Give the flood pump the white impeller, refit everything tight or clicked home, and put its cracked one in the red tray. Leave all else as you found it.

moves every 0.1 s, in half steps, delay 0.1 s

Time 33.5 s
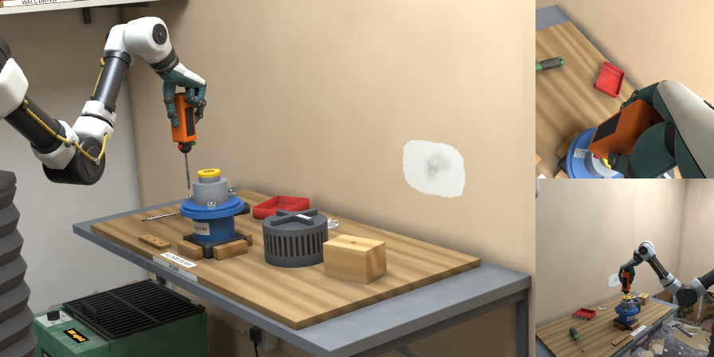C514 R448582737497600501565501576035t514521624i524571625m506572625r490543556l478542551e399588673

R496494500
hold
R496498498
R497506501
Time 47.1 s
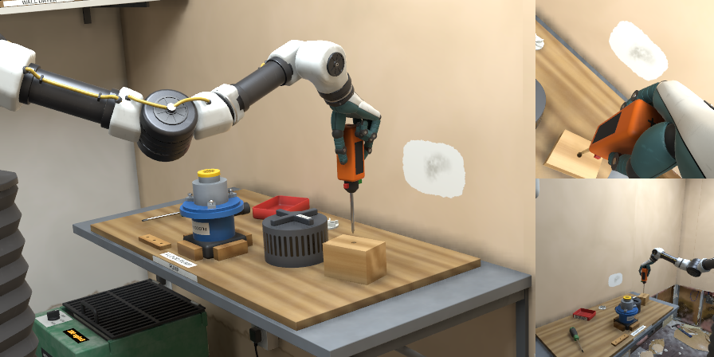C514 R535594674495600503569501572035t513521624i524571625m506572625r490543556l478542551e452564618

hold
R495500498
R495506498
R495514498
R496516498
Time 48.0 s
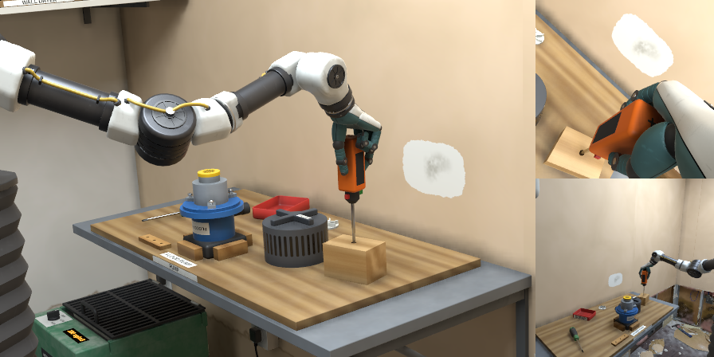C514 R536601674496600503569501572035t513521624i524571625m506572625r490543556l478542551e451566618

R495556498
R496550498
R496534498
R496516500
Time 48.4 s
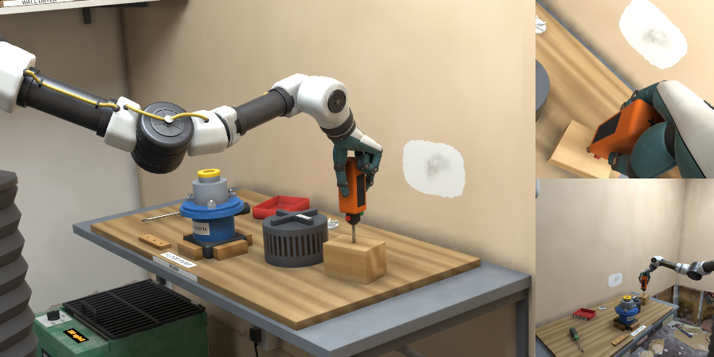C514 R536614674495600503569501572035t513521624i524571625m506572625r490543556l478542551e449570619

R495502498
hold
hold
hold
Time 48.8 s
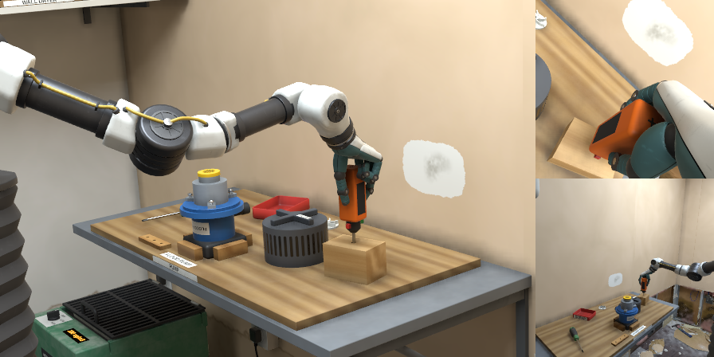C514 R535615674496600503569501572035t513521624i524571625m506572625r490543556l478542551e449570619

Rt503532490i498484496m499484494
Rt501511498i499495499m500494499
Rt500499500i500501500m500501500
R496494498t500497500i500503500m500503500
R496474498t500496500i500505500m500505500
R496448500t501490500i500511500m500511500r500498504l500499504
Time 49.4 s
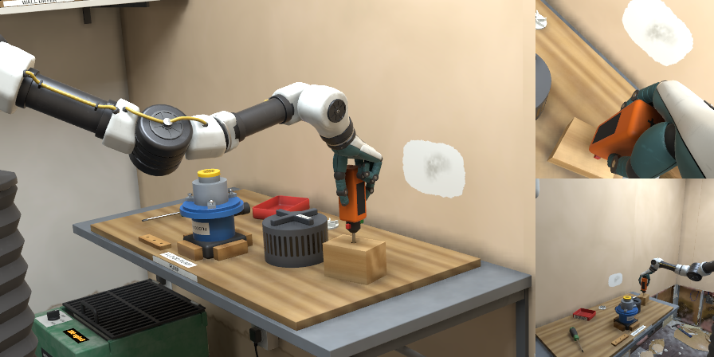C514 R535615674496600503569501572040t513518624i524573625m506574625r490543556l478542551e449570619

R493426501t502493500i500508500m500508500l500499503
R487420505m500504500r500498507l501498506
R469434519i500501500m500501500r500500504l500500503
R449454534t501497500i500503500m500502500r500500504l500501503
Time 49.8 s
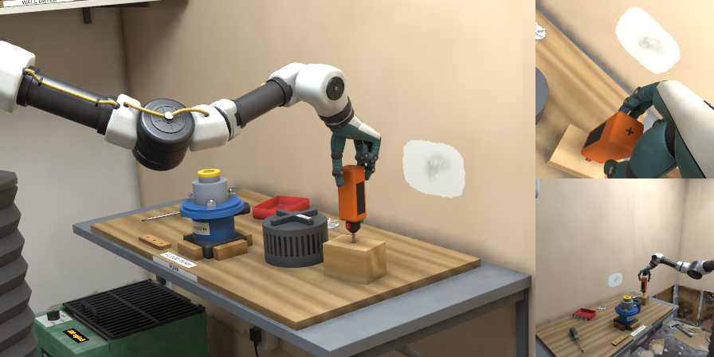C514 R535603674496600503569501572057t514511624i523582625m506583625r490541560l478540554e451567617

R428476551498500499500r500500502l500500502
R415490562t500496500i500505500m500504500r500500502
R407500570i500503500r500500502
R405502569501500498500t500496500i500504500m500505500l501500501
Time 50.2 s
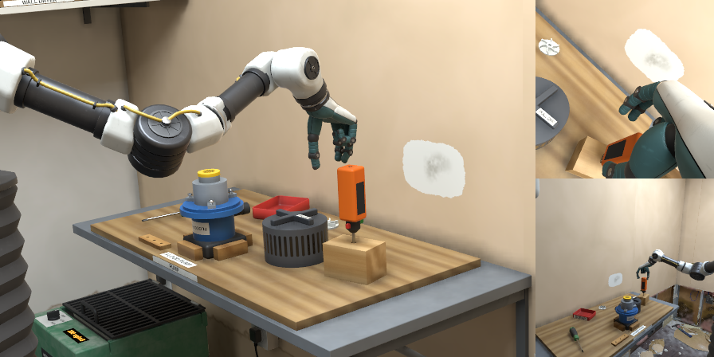C514 R523598683497600502569501572062t515508624i524586625m506585625r490541564l478540558e449571614

R405500569i500503500r500499501l501500501
R405500569498500499500t500495500i500504500m500505500
R407500570i500503500l500499501
R406500571t500495500i500504500m500504500
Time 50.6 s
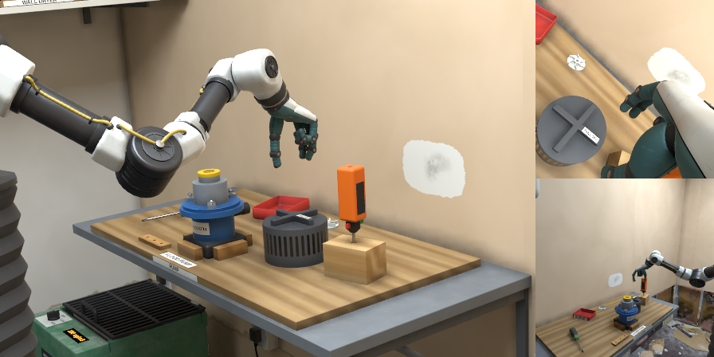C514 R502598699498600502570500572073t515503624i524591625m506591625r490540566l479540559e440584624

R407500570499498497500i500504500m500503500
R404500571t500495500i500505500m500504500
R405500569m500503500
R405498569498500499500t500495500i500504500m500505500
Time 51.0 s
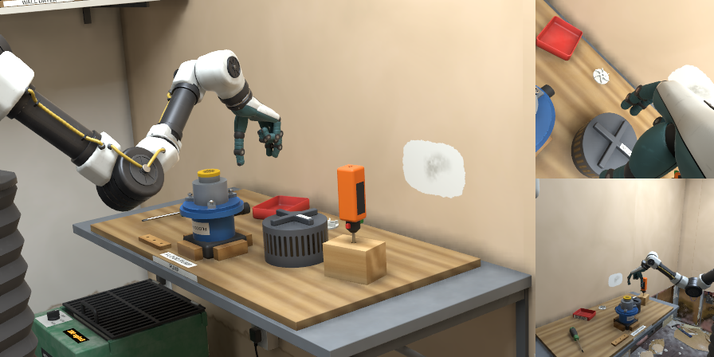C514 R486599712499600501569500572081t515499624i524595626m506595625r490540566l478539560e430591637

R407500570
R408500568t500497500i500503500m500504500
R422500557
R439498543499500497500
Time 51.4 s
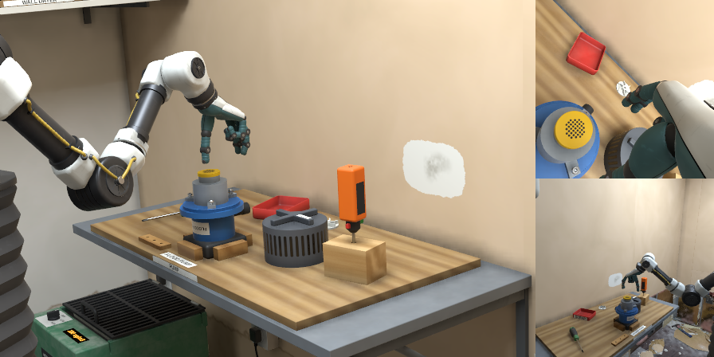C514 R465600727499600500569500572092t515493624i524600625m506600625r490540566l478539560e409596658

R466498522
R486498507
hold
hold
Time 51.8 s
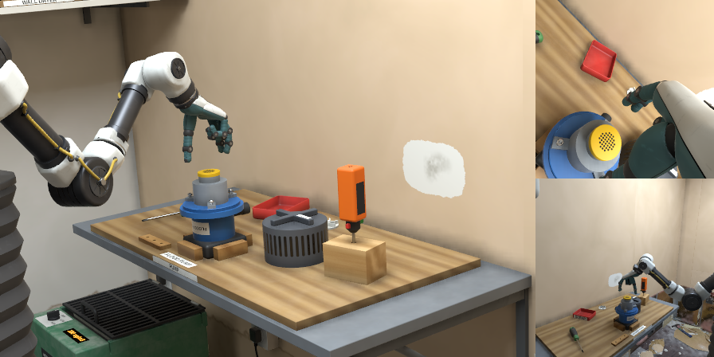C514 R460600732500600500569500572093t515493624i524601625m506601625r490540566l478539560e404596661

hold
R497528501
R497560501t500502501
R498574499t501507501i500497500m500497500r500500499l500500499
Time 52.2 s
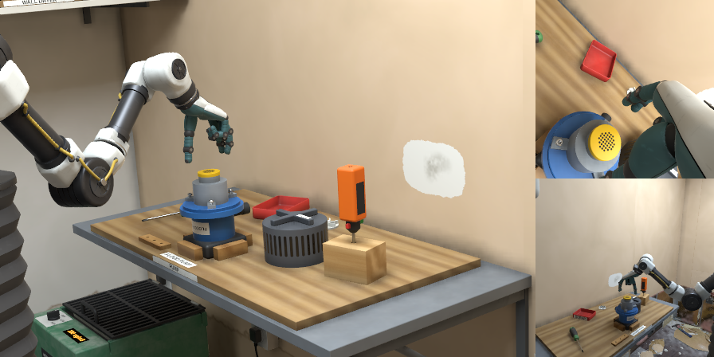C514 R460602732500600500569500572093t515493624i524601625m506601625r490540566l478539560e404596660

R501562498t501503500r500500501l501500500
R499544497t500505501i500498501r500500499
R497528497t500498500i500501500r500500501
R496510498t500499500i500499500m500499500
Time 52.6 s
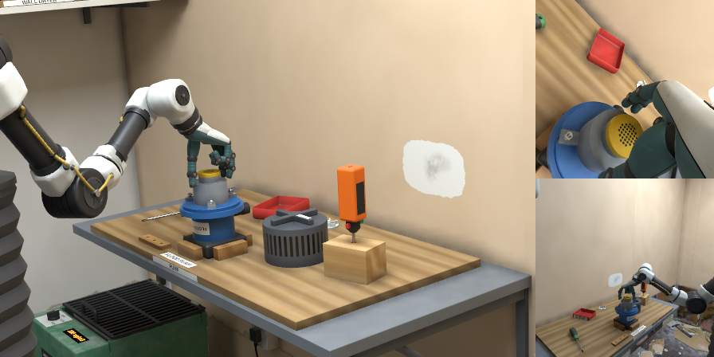C514 R460616731500600500569500572085t515498625i524598626m506598625r490540566l479539559e401601655

hold
hold
Rt500503500i500497500m500495500
Ri500496500
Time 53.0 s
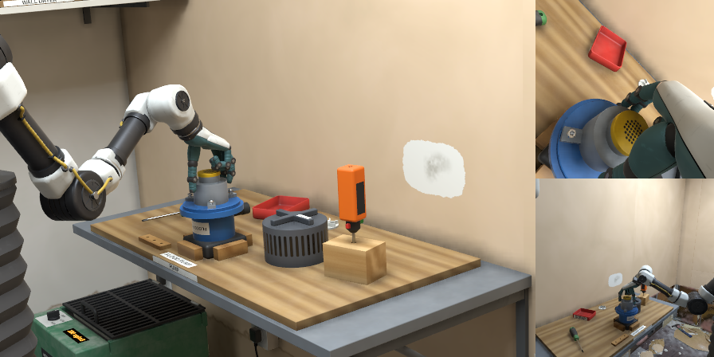C514 R460617731500600500569500572085t515497625i524597626m506597625r490540566l479539560e401601655

Rm500495500
Rt500502500i500497500m500495500
Rt500502500i500497500m500495500
Ri500497500m500495500
Rt500502500i500497500m500501500
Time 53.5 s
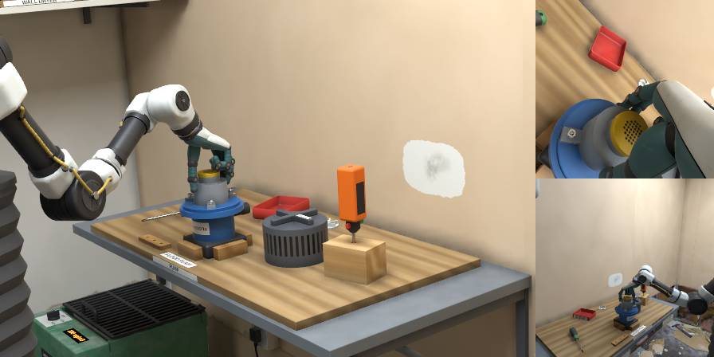C514 R460617731500600500569500572075t515501625i524591626m506590625r490540566l479539560e401601655

Rt500498500i500497500m500501500
Rt500502500i500499500m500497500r500500499
Rt500511500i500496500m500492499r500500497l500500498
Rt501521500i499491500m500489499l500500497
Rt501521500i499490501m500489499r500500497
Rt501521499i499489500m500487498r500500497l501500497
Rr500500497
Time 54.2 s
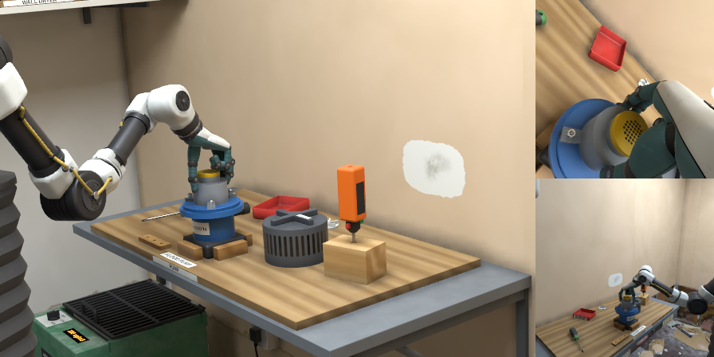C514 R460617731500600500569500572071t515503625i523590626m506589625r490540563l479539557e401601655

R497496501r500500497l501501498
Rr500500497l500500498
hold
R496496498500498500500t501522499m500488499r500501497l500500498
hold
